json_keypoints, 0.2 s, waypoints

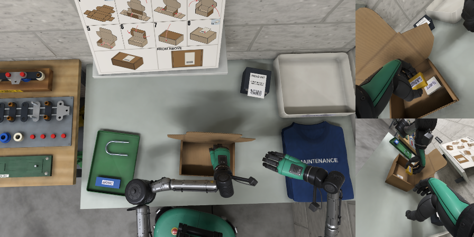R 562 -167 167, 16 20 -97, 9 97 21, 60, tips 15 9 124, 21 84 125, 4 85 125, -13 85 122, -28 87 109. L 549 39 121, -1 0 -100, -99 -16 1, 37, tips 15 -18 124, 21 -70 125, 4 -70 125, -12 -69 122, -28 -67 109. Base. Camera 458 203 1211, 20 5 -98, 22 -98 0
{"right": {"points": [543.2, -191.2, 283.2, 558.9, -206.5, 158.6, 565.8, -128.5, 175.7], "thumb": [15.0, 9.1, 124.2], "index": [20.8, 83.7, 125.0], "middle": [3.9, 84.7, 124.8], "ring": [-12.5, 84.5, 121.9], "little": [-27.7, 86.6, 109.4]}, "left": {"points": [550.9, 38.2, 241.0, 521.1, 34.1, 121.3, 577.6, 43.3, 120.6], "thumb": [15.3, -18.0, 124.5], "index": [21.4, -70.2, 125.4], "middle": [4.1, -70.3, 124.7], "ring": [-12.2, -69.4, 121.5], "little": [-27.7, -66.5, 109.5]}, "base": [0.0, 0.0, 0.000]}

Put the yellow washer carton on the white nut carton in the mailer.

{"right": {"points": [542.8, -191.0, 283.6, 558.6, -206.2, 159.0, 565.5, -128.1, 176.2], "thumb": [15.0, 9.0, 124.2], "index": [20.7, 83.9, 125.0], "middle": [3.8, 84.8, 124.8], "ring": [-12.5, 84.2, 121.9]}, "left": {"points": [553.0, 28.2, 241.0, 531.3, 25.4, 121.1, 573.4, 32.4, 120.9], "thumb": [13.6, -32.0, 121.5], "index": [21.1, -61.9, 123.7], "middle": [4.1, -67.6, 124.0], "ring": [-11.9, -66.7, 120.9], "little": [-27.6, -66.9, 109.5]}, "base": [0.1, 0.1, 0.000]}
